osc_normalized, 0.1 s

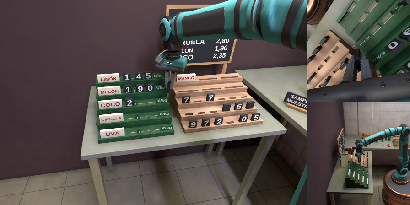R 536 388 126, 0 0 -100, 15 99 0, 10. Camera -169 280 526, 80 20 -57, 25 -97 2

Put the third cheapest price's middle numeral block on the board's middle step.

[-0.056, 0.114, -0.021, -0.004, 0.000, -0.277, 1.00]
